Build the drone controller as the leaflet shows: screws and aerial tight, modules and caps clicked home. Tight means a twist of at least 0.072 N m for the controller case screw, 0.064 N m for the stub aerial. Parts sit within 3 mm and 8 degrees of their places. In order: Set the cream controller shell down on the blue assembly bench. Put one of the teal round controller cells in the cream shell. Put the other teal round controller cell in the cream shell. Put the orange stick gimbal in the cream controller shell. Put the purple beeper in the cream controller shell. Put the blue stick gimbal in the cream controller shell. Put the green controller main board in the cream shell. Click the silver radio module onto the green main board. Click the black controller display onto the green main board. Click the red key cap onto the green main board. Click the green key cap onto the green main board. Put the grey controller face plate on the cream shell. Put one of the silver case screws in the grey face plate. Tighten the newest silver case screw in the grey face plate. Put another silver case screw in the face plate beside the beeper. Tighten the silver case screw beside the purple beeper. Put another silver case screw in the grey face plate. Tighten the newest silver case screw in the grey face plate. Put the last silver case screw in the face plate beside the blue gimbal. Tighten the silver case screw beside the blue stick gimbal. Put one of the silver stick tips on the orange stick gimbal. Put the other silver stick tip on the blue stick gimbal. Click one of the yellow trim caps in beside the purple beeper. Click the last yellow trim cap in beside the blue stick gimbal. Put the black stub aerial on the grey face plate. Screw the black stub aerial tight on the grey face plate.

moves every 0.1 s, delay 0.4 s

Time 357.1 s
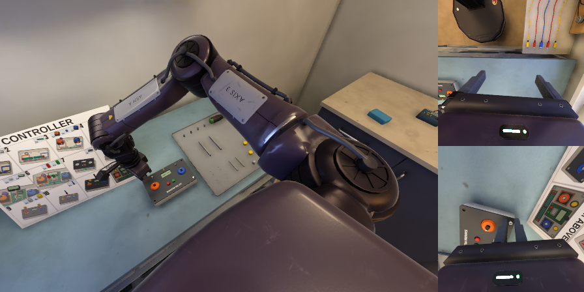C551 R424653329500600500411500546015e488544334 L398608230500600500415500447110e394526158 E454552

hold
R501500500500504500500
R501500500500525500500
R501500500500546500500
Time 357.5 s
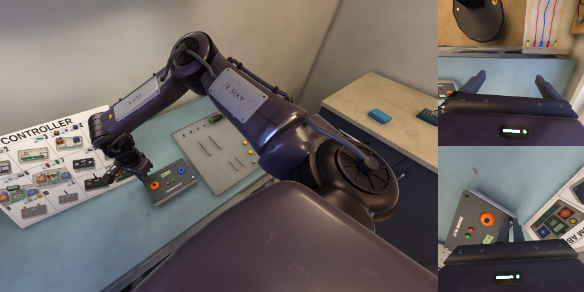C551 R424653329500600500404500528008e488542334 L398607230500600500415500447110e394526158 E454552

R501500500500556500500
R501500500500558500500
R501500500500558501500
R501500500500558501500
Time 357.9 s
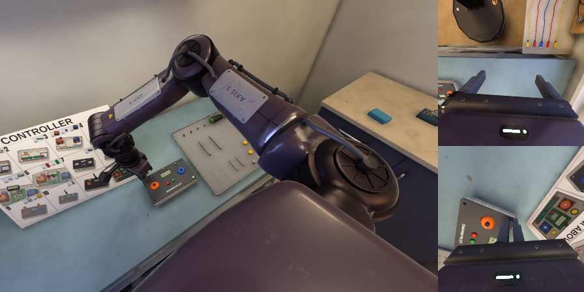C551 R424653329500600500415500552008e489544334 L398607231500600500415500447110e394526158 E454552

R501500500500558500500
R501500500500558500500
R501500500500557500500e499508499
R501500500500557501500e500504500
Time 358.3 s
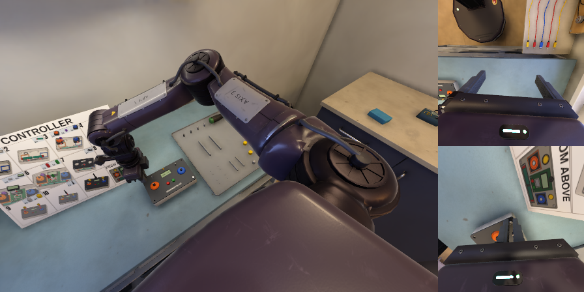C551 R425653329500600500486500599008e491551337 L398607230500600500415500447110e394526158 E454552

R501500501500558501500e499502500
R501501501500558500500e497499498
R501501501500557500500e496500498
R501501501500558500500e497500498
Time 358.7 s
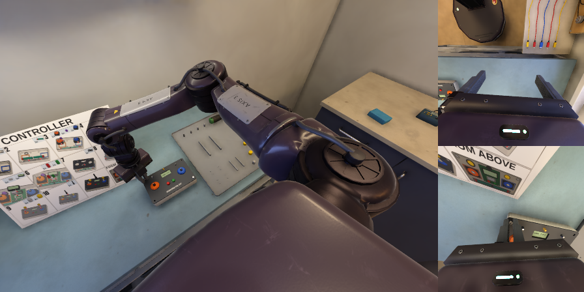C551 R425653329500600500568500574008e493557337 L398608230500600500415500447110e394526158 E454552

R501501501500558500500
R502501501500557500500e497502499
R502501501500558500500e498498499
R502501501500558500500e498502499
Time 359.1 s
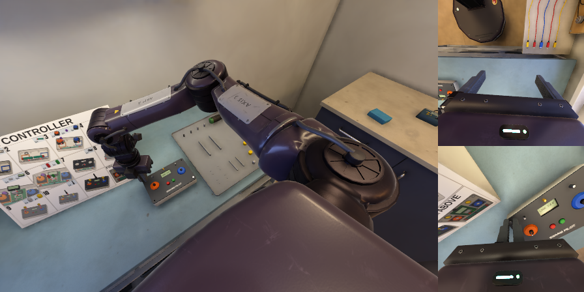C551 R424653329500600500600500494008e493557338 L398608231500600500415500447110e394526159 E454552

R502501500500557500500e496501498
R502501500500557500500e496501498
R502501500499558500500e497503499
R502501500499558500500e498501499
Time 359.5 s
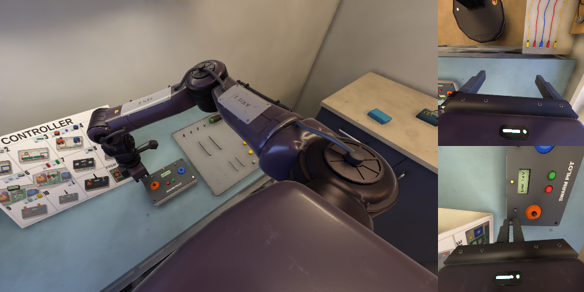C551 R424653329499600500558500418008e493556338 L398608231500600500415500447110e394526159 E454552

R502501500500557500500
R502501500500553500500e499509499
R502501500499533500500
hold
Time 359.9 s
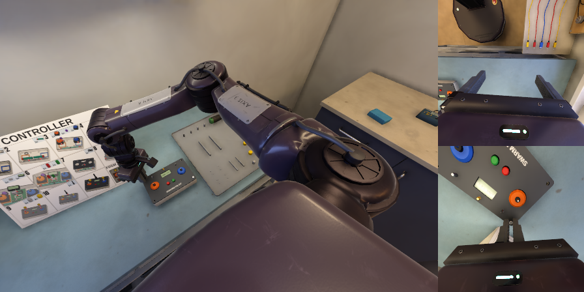C551 R424653329499600500473500404008e493557338 L398608231500600500415500447110e394526159 E454552

R502501499500502500500
R502501499500500500500
hold
R502501499500499500510
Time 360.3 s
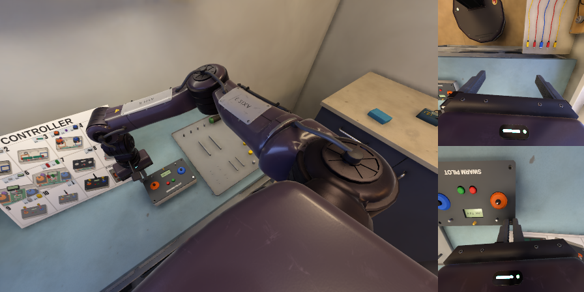C551 R424653329500600500422500437008e493559338 L398607231500600500415500447110e394526158 E454552

R502501499500499500507
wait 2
R501499500500496500500
R502499500500477500500
R502498500500457500500
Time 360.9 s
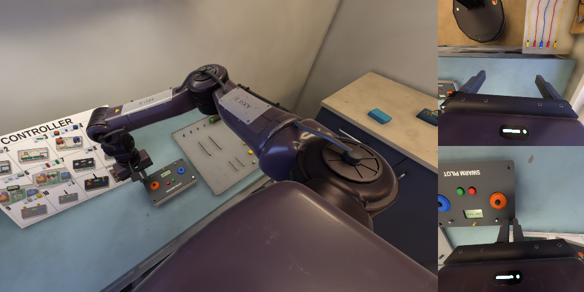C551 R424653329500600500421500438013e493559338 L398607231500600500415500447110e394526158 E454552

R502498500500448500500e494486497
R501499499500447500500
R501499500500447500500
R502500500500447500500
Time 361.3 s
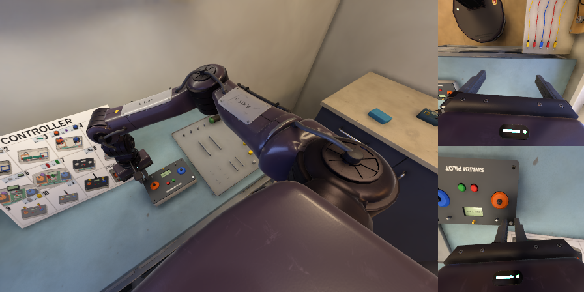C551 R424653329500600500432500427015e493558337 L398607230500600500415500447110e394526158 E454552

R501499500500446501500e495486497
R502499499500446500500
R502498500500447500500
R501499500500447500500e492486493
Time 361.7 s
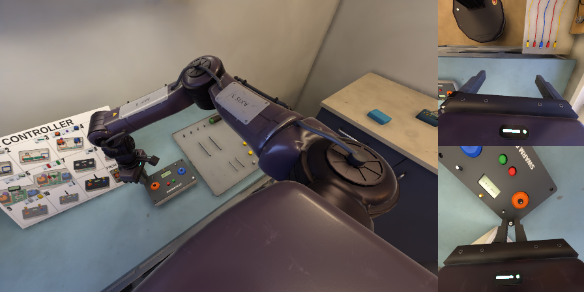C551 R425654329500600500506500400015e491553337 L398608230500600500415500447110e394526158 E454552

R501499500500447500500e493490494
R501499500500447500500e497495497
R502500500500447500500e499499499
R502499500500447500500e500501500
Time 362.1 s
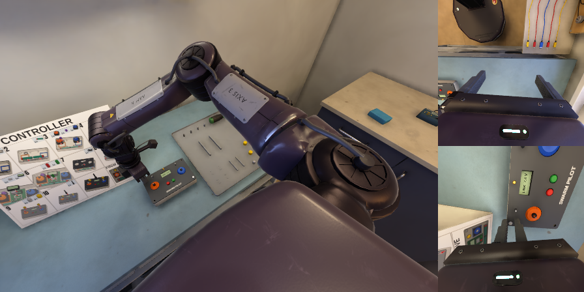C551 R425653329500600500578500437015e490546335 L398607230500600500415500447110e394526158 E454552

R501499500500447500500e499503500
R501499499500447500500e498502499
R501500500500447500500e498502499
R502500500500447500500e500502500
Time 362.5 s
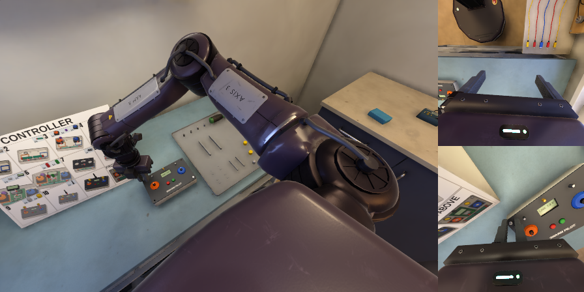C551 R425653329500600500599500514015e488543334 L398607230500600500415500447110e394526158 E454552

R502499500499447500500e500501500
R502499500500446500500e499499499
R501499500500446501500e497500498
R501500499500447500500e498502499
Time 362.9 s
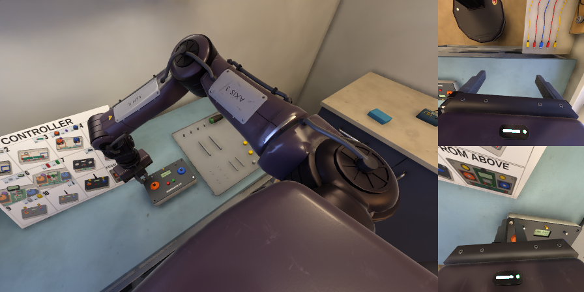C551 R425653329500600500558500582015e488544334 L398608230500600500415500447110e394526158 E454552

R501500500500447500500e497502498
R501500500500447500500e499500499
R501499500500447500500e498502499
R502500500500450500485
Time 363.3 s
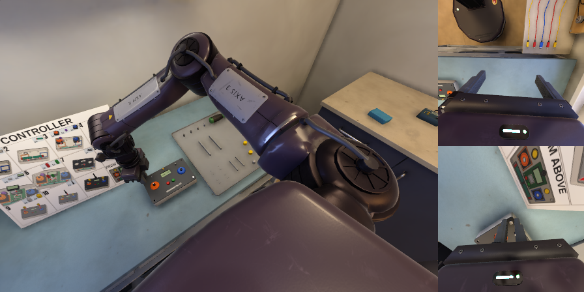C551 R425653329500600500479500598015e488543334 L398607230500600500415500447110e394526158 E454552

R502499500500470500500
R502499500500490500500
hold
hold
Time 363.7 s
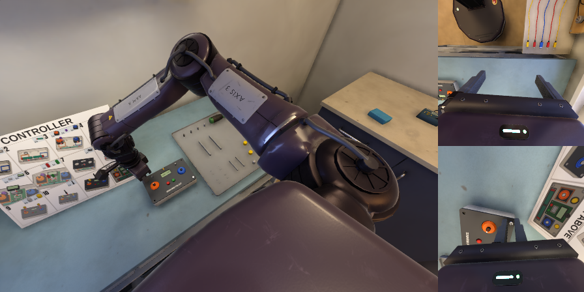C551 R425653329500600500414500551015e488543334 L398608230500600500415500447110e394526158 E454552

hold
hold
hold
R501500499500504500500
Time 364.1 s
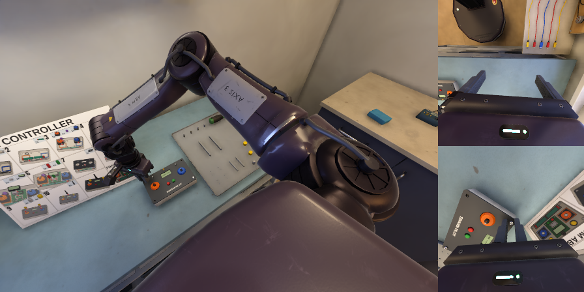C551 R425654329500600500404500526015e488542333 L398608230500600500415500447110e394526158 E454552

R501500499500525500500
R501500499499546500500
R501500499499555501500
R501500500500558501500
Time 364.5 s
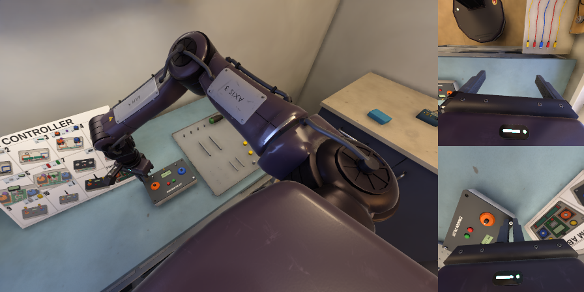C551 R425654329500600500404500527008e488542333 L398608230500600500415500447110e394526158 E454552

R501500500500558500500
R501500500500558500500
R501500500500558500500
R501500500500557500500
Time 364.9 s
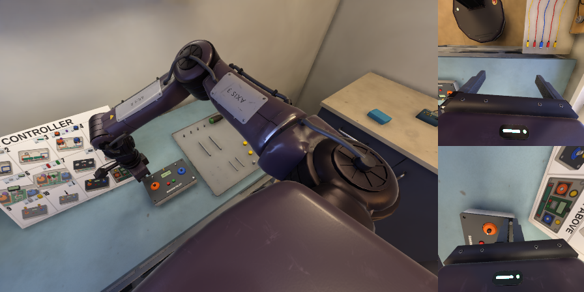C551 R425654329500600500434500576008e490547335 L398608230500600500415500447110e394526158 E454552

R501500500500557501500
R501500500500557501500e500504500
R501500500500558500500e497500498
R501500500500558500500e499503499
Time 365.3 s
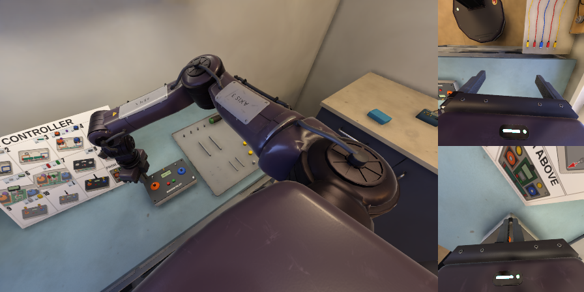C551 R425654329500600500518500598008e492554337 L398608230500600500415500447110e394526158 E454552

R501500500500557500500e499501499
R501500500500557500500e497500498
R502500500500558500500e499500499
R502500500500558500500e499501499
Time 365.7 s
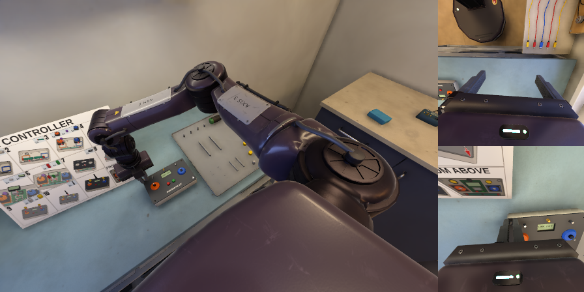C551 R424654329500600500588500548008e493557337 L398608230500600500415500447110e394526158 E454552

R502500500500558500500e499502499
R502500500500558500500e496499498
R502500500500557500500e496499498
R502500500500557500500e499503499
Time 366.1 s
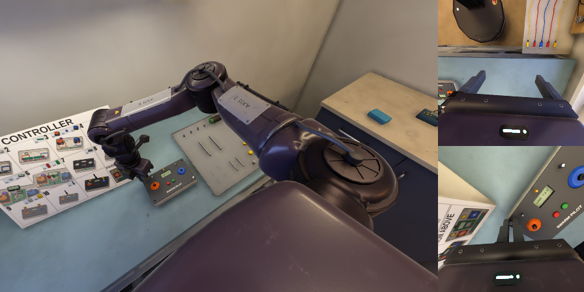C551 R424653329500600500593500463008e493557337 L398607231500600500415500447110e394526158 E454552

R502500500500557500500e499503499
R502500499500558500500e496500498
R502500499500558500500e496499498
R502500499500553500500
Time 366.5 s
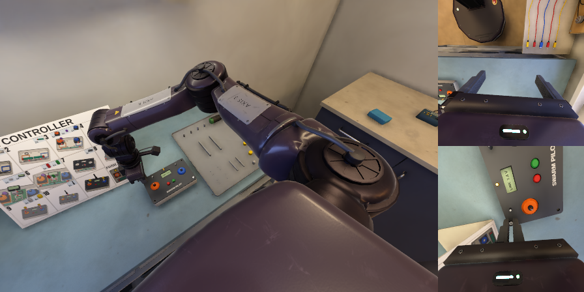C551 R424654329500600500530500405008e493557337 L398608230500600500415500447110e394526158 E454552

R502500499500533500500
hold
hold
hold
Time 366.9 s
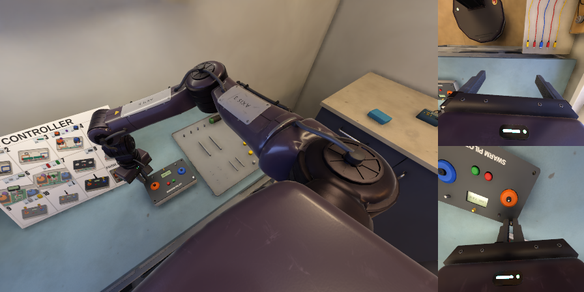C551 R425654329500600500444500417008e493557337 L398608230500600500415500447110e394526158 E454552

R502500500499500500510
R502500500499500500507
hold
hold
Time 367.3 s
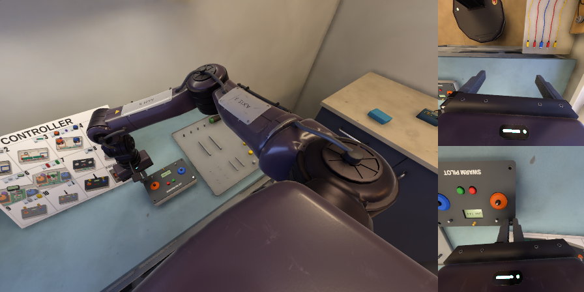C551 R425653329500600500423500436008e493558337 L398607230500600500415500447110e394526158 E454552

hold
R501500500
R501500500500487500500
R501500500500463500500
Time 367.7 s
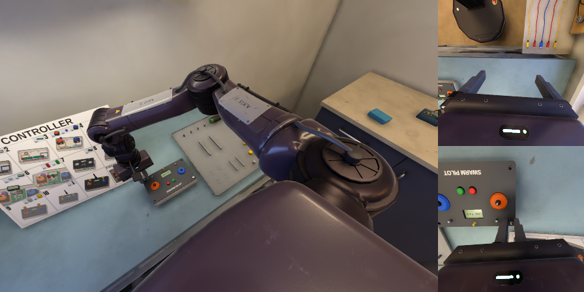C551 R425653329500600500423500436018e493559337 L398607230500600500415500447110e394526158 E454552

R501499499500447501500e494486498
R501499498500443501500
R501499499500442500500
R501499500500442500500
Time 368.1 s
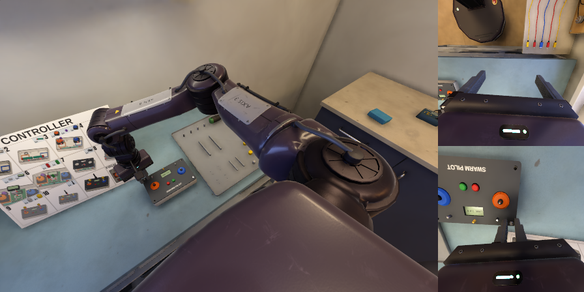C551 R425653329500600500434500425015e493558337 L398607230500600500415500447110e394526158 E454552

R501499501500443501500e494485495
R501498500500443501500
R501498500500442500500
R501499500500442500500
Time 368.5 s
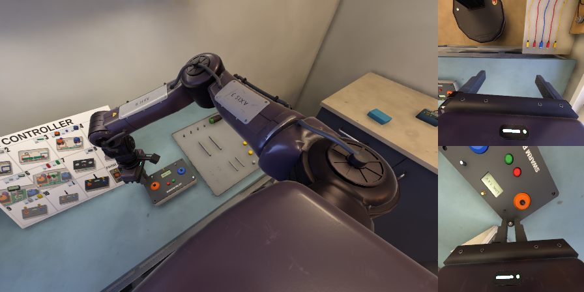C551 R425654329500600500516500401015e491553337 L398608230500600500415500447110e394526158 E454552

R501499500500443501500e495492495
R502499500500443501500e498497498
R502499500500443500500e498501499
R502499500500442500500e499503500
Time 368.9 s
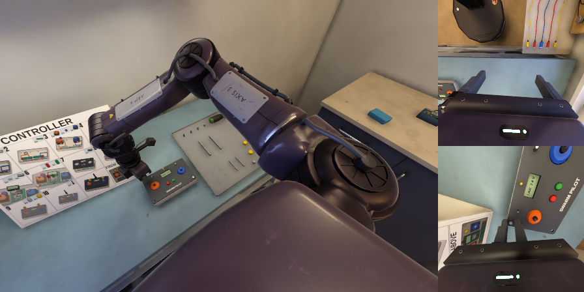C551 R425653329500600500587500450015e489545335 L398607230500600500415500447110e394526158 E454552

R501500500500442500500e498502499
R501499500500443501500e499500499
R501499500500442501500e499499499
R502499500500442500500e497501498
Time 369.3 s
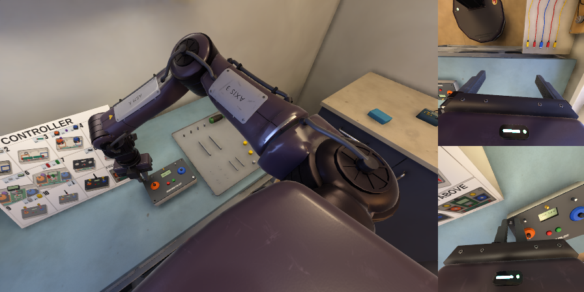C551 R425653329500600499594500535015e488543334 L398607230500600500415500447110e394526158 E454552

R502500500500442500500e498503499
R501501500500443500500e498504499
R501500500500443501500e499500499
R501499500500442501500e499499499
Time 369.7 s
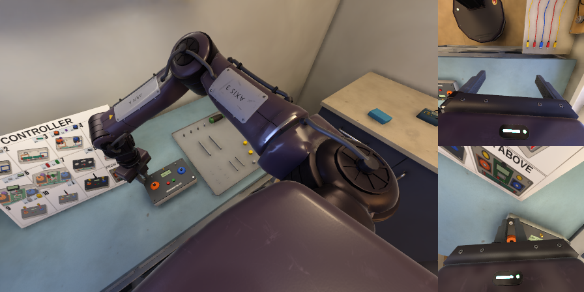C551 R425653329500600500531500595015e488543334 L398607230500600500415500447110e394526158 E454552

R502499500500442500500e498504499
R502499499500442500500
R502500500500456500485
R501499500500479500500
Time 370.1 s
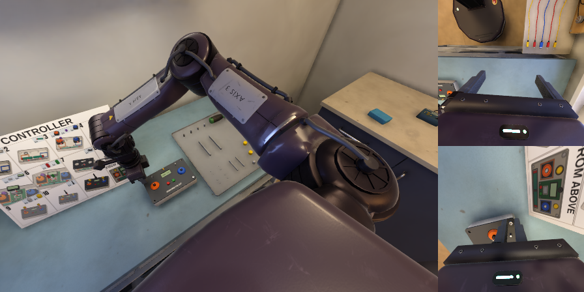C551 R425653329500600500447500585015e488542333 L398607230500600500415500447110e394526158 E454552

hold
hold
hold
hold
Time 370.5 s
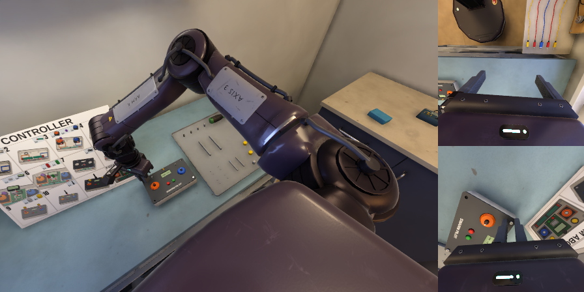C551 R425653329500600500404500527015e487541333 L398608230500600500415500447110e394526158 E454552

R502500500500514500500
R502500500500537500500
R502500500500552500500
R502500500500557500500
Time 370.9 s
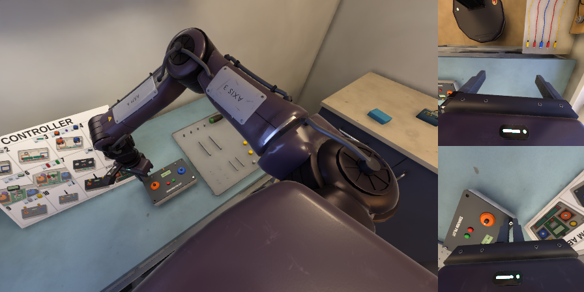C551 R424653329500600500403500526008e487541332 L398608230500600500415500447110e394526158 E454552

R502500500500558500500
R502500500500557500500
R502500500500557500500
R502500499500558500500
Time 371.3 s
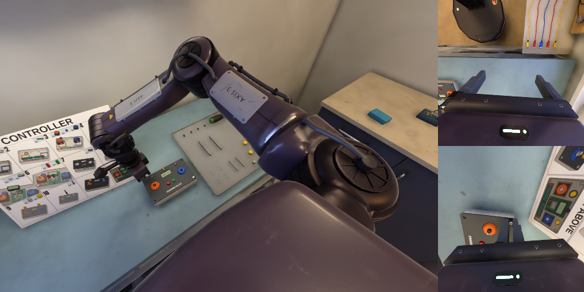C551 R425653329500600500435500576007e489545334 L398608230500600500415500447110e394526158 E454552

R502500499500557500500
R502500499500557500500
R502500499500558500500e500507499
R502500499499558500500e499501499
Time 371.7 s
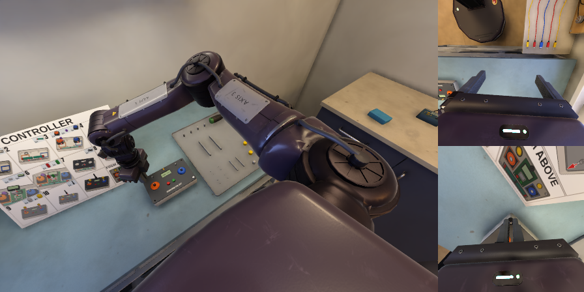C551 R425653329500600500517500598007e492552337 L398608230500600500415500447110e394526158 E454552

R502500499499557500500e499500499
R502500499500557500500e496498498
R502500499500558500500e496500498
R501500499500558500500e497502498
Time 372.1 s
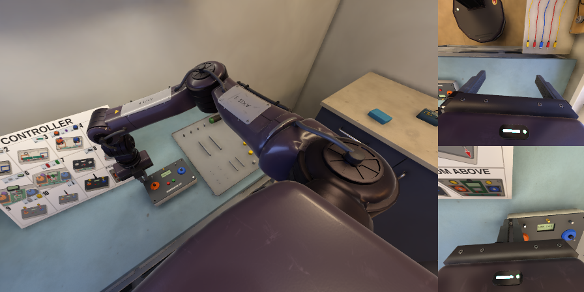C551 R425653329500600500587500549007e493557337 L398607230500600500415500447110e394526158 E454552

R501500499500558500500e497501498
R501500499499557500500e499502499
R501500499499557500500e497500498
R501500499500558500500e497501498
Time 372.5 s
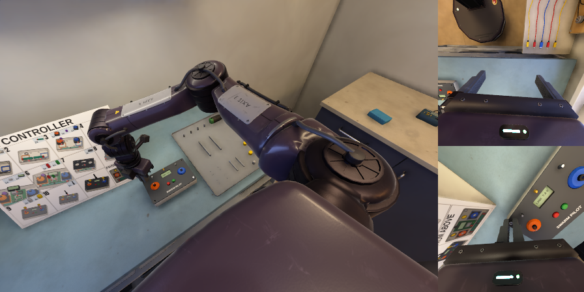C551 R425654329500600500593500463007e493557337 L398608230500600500415500447110e394526158 E454552

R501500499500558500500e499504499
R501500500500558500500e500504499
R501500500500558500500e498503498
R501500500500558500500
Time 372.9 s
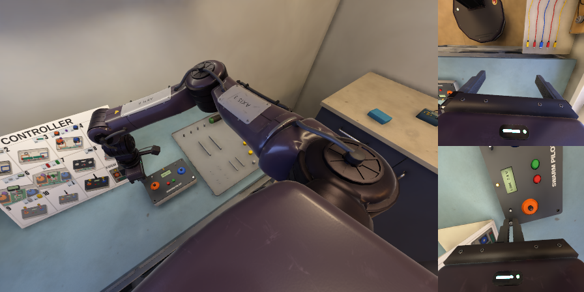C551 R425654329500600500530500405008e493557337 L398608230500600500415500447110e394526158 E454552

R502500499499545500500
R502500499499521500500
R501500500500505500500
hold
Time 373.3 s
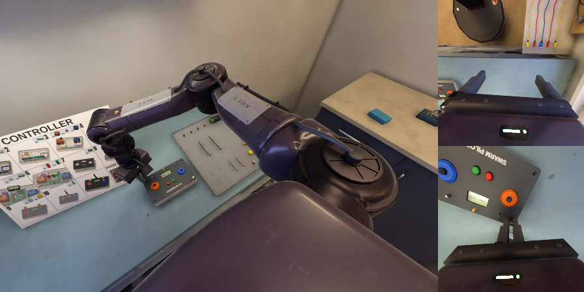C551 R425654329500600500446500416008e493558337 L398608230500600500415500447110e394526158 E454552

hold
R501500500500500501510
R501500500500500501507
hold
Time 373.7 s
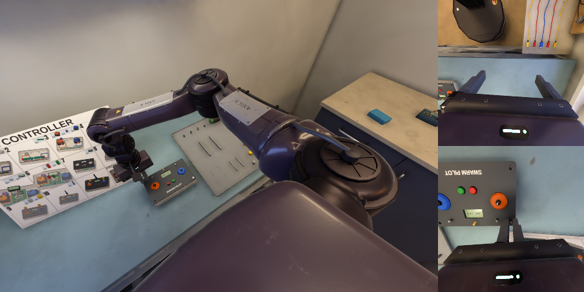C551 R424654329500600500423500436008e493561337 L398608230500600500415500447110e394526158 E454552

hold
hold
hold
hold
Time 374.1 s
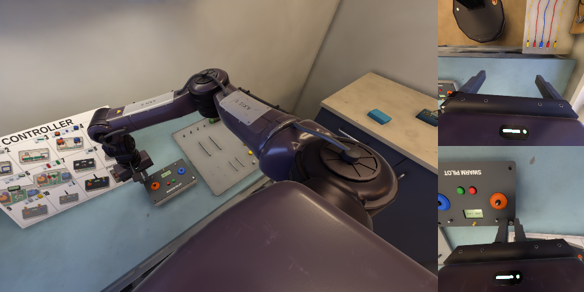C551 R424654329500600500423500436018e494561337 L398608230500600500415500447110e394526158 E454552

hold
R503490501500499500500e499492501
R505481506500496500500e501481503
R515483523500486500500e511477508
R526490539500475500505
R531495548500469500500
